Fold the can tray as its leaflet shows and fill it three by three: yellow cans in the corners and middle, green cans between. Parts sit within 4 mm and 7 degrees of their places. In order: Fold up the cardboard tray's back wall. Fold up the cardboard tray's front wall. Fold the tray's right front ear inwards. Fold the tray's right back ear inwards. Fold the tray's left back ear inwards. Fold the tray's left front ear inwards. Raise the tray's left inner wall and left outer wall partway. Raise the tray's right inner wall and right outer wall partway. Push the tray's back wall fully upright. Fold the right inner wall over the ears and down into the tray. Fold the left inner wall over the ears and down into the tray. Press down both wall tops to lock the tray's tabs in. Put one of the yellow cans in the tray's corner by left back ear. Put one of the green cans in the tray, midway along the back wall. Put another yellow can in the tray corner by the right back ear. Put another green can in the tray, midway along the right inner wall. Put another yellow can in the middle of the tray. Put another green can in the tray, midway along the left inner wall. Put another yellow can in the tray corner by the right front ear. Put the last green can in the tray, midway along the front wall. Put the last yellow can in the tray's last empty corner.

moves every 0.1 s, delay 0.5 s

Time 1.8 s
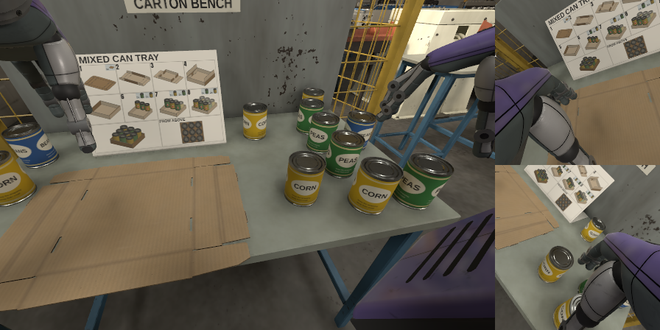C538 R556534316500600500443500582096t515488623i521606624m504606625r487607622e616538269 L444531313500600500557500417096t515512623i521394624m504394625r487393622e405499240 E466538

hold
R500498500 L500497500
R500492500e497500510 L500491500e500496501
R500484499e496496515 L501483499e501490501
R500477500501500500500e495490517 L501477500e502484500
R501475500e494487517 L500474499501500500500e503482500
R500475500e495484513 L500474499e503480499
R500477499500500500500e497482509 L500477500500500501500e503479498
R500479499e498483506 L500479500e503480498
R500479500e498482506 L500479500e503480498
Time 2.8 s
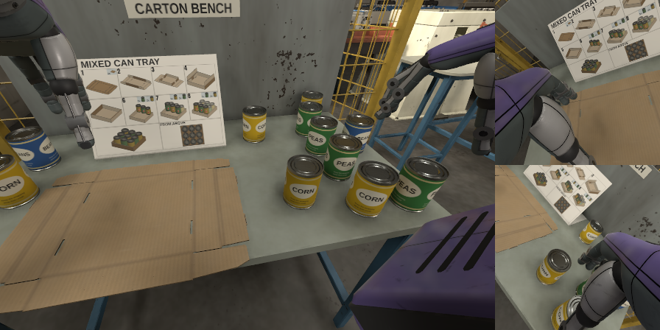C538 R556533317500600501444499583096t515488623i521606624m504606625r487607622e614541276 L443529314500600500556500417096t515512623i521394624m504394625r487393622e405500241 E466538

R500479500e498482505 L500479500e503479497
R500478500e498481505 L500479500e503479496
R500480501e498482505 L500480500e503480496
R499484501e498485504 L500486501e503483497
R499491501499500500500e498491501 L499494502499500499500e501488497
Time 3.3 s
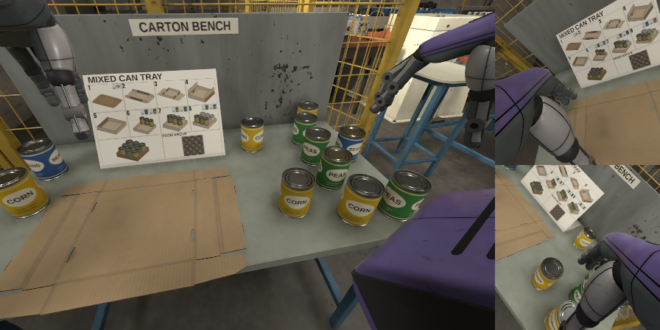C538 R554532319499600501444499583096t515488623i521606624m504606625r487607622e610544284 L441528316499600501556501417096t515512623i521394624m504394625r487393622e405501243 E466538

R499498501e498497501 L499500501e499496500
Re498501502 Le499501500
hold
L500496500
hold
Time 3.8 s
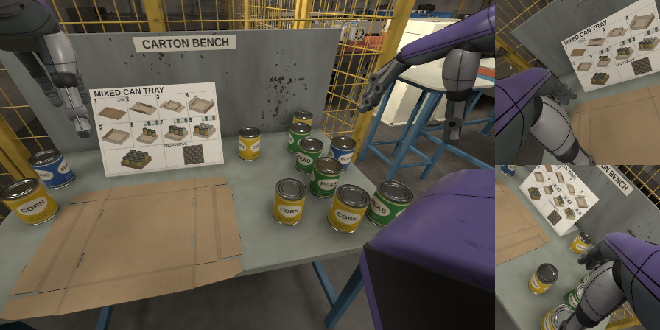C538 R551535324499600500444499583096t515488623i521606624m504606625r487607622e606548290 L439532321500600500556500417096t515512623i521394624m504394625r487393622e404504246 E466538

hold
L502500500500500499500
L505502499500500496500
L508504497499501493500e497501497
L511505496499501490500e496498494
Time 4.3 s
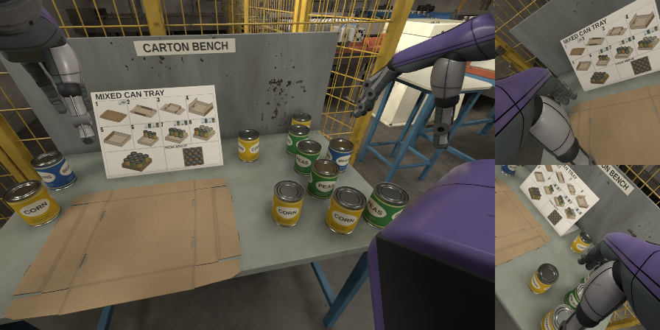C538 R551536324500600500444500583096t515488623i521606624m504606625r487607622e605549291 L438533321500600500556500417096t515512623i521394624m504394625r487393622e403505246 E466538

L515506495499500486500e495500494
L518507494498500482500e494503494
L522506492497500479500e492504492
L525504490496499475500e492504490
L528500488496497472500e491504490
L530497486494495469500e489506489
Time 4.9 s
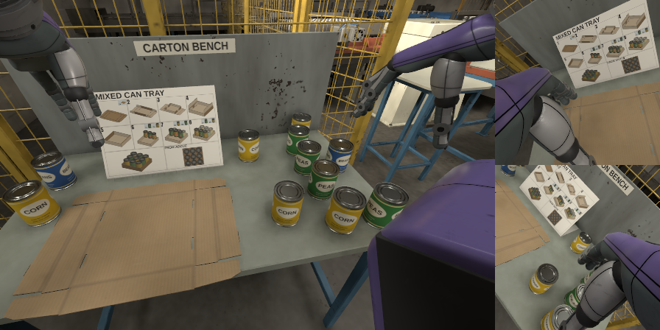C538 R551537324500600500444500583096t515488623i521606624m504606625r487607622e606549290 L443535320512599499555492417096t515512623i521394624m504394625r487393622e402506244 E466538

L532489485493493465500e489504487
L530484486491492463500e488506486
L527477487488490461500e489507486
L523469489486487458500e488508484
L516463493484486456500e488507482
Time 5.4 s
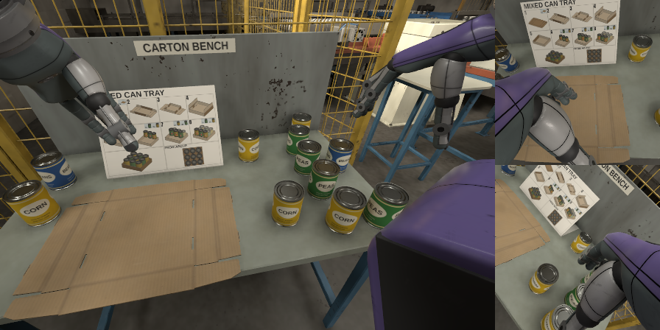C538 R551536324499600500444500583096t515488623i521606624m504606625r487607622e606549290 L458537314555584494548463420096t515512623i521394624m504394625r487393622e397508239 E466538

L507459497481484454500e488510482
L497454502479482453500e489508481
L485456507476481452500e489510480
L474459512473480452500e490508479
L462466517471479451500e490510478
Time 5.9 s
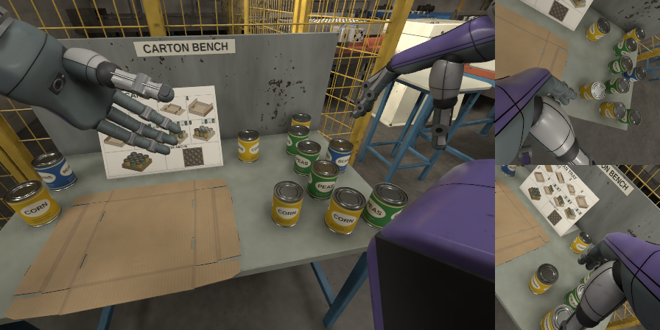C538 R551537324500600500444500583096t515488623i521606624m504606625r487607622e605549290 L475522308597524499518423439096t515512623i521394624m504394625r487393622e391511231 E466538

L453477519470479451500e491510478
L444489520468478450500e492511478
L441502518467479453500e493510478
L439516515467480454500e494508478
L440529511467480454500
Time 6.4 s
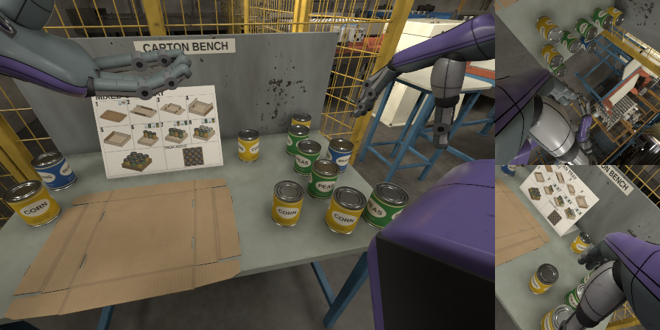C538 R551536324499600500444500583096t515488623i521606624m504606625r487607622e606549290 L468496313576449540456414473096t515512623i521394624m504394625r487393622e386515220 E466538

L444541505466480455500
L448550498466480456500
L454557490466480458500e498508481
L464560483467480461500
L472564476466480462500
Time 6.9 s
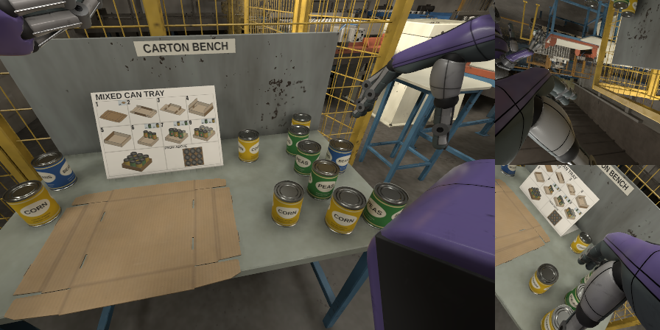C538 R551536324500600500444500583096t515488623i521606624m504606625r487607622e606549290 L433496324497457590407469482096t515512623i521394624m504394625r487393622e382520208 E466538

L481561470468482465500
L488557465469482468500
L494551464471484471500
L500544464473486474500
L504537464475487478500
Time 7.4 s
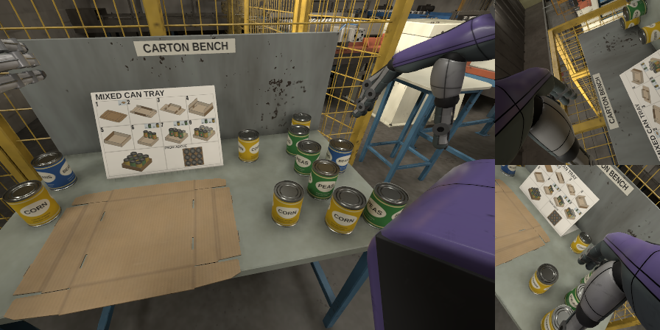C538 R551536324499600500444500583096t515488623i521606624m504606625r487607622e606549290 L407529319457537582418523447096t515512623i521394624m504394625r487393622e381524197 E466538

L506530466478488481500
L507523471481491484500
L506517475484493488500
L505512481488494491500
L505508487492496493500
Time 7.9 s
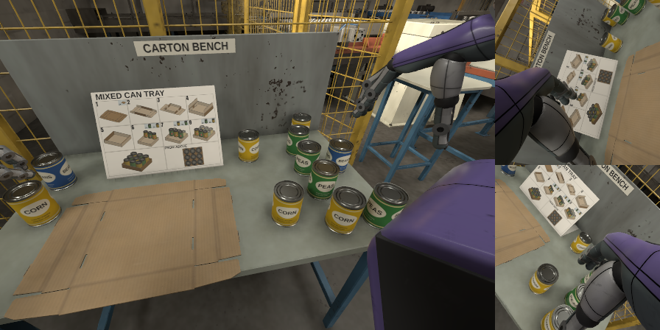C538 R551536324499600500444500583096t515488623i521606624m504606625r487607622e606549290 L404560297477591534455521413096t515512623i521394624m504394625r487393622e381527189 E466538

L503504492495498496500
hold
L500500500
hold
hold
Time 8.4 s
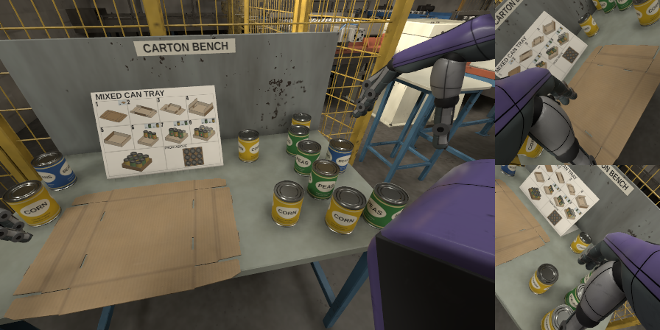C538 R551536324499600500444500583096t515488623i521606624m504606625r487607622e606549290 L408571282498600503472502404096t515512623i521394624m504394625r487393622e382529186 E466538

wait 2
R499501501500499500500
R497502502
R495502502499498501500e498502503
R493502503499497501500e497503505
R491503504500496502500e497504504
R489504504499496502500e497504505
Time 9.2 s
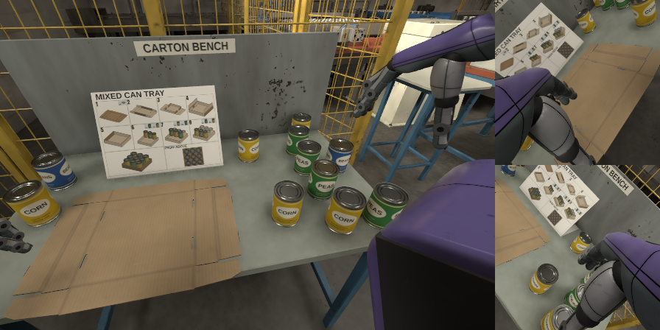C538 R551536324500600500444500583096t515488623i521606624m504606625r487607622e606549290 L408572281500600500473500404096t515512623i521394624m504394625r487393622e382529186 E466538

R487505504499496502500e496504506
R485505505499495503500e495504506
R484506506499494503500e494504507
R482506506499493503500e494505508
R480506505499493503500e493504509
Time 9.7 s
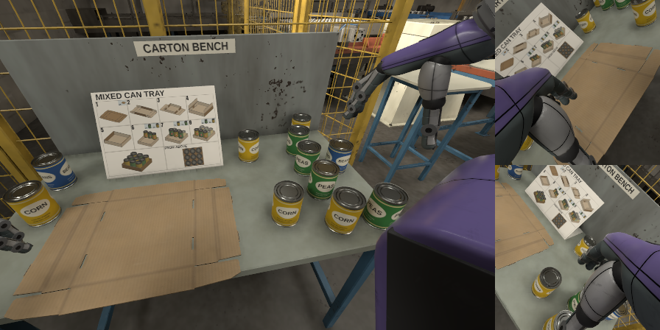C538 R547538326497600499439499579096t515488623i521606624m504606625r487607622e604550293 L409572281500600500473500404096t515512623i521394624m504394625r487393622e382529186 E466538

R478506505499493503500e493504509
R476506505499492503500e491504511
R475507504500491504500e489504511
R474507503500492504500e490504510
R472507503499491503500e490502512
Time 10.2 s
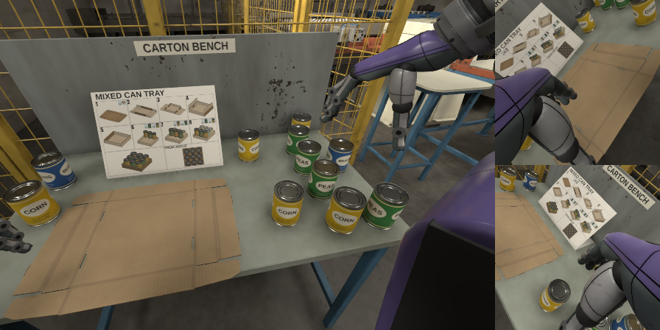C538 R538541328493600496431498572096t515488623i521606624m504606625r487607622e601551297 L409571281500600500473500404096t515512623i521394624m504394625r487393622e382528186 E466538

R471506502500491503500e488501513
R471506501500491503500e489501512
R470507500500491503500e488500512
R470507499500491502500e489499512
R470507498501490502500e487498513
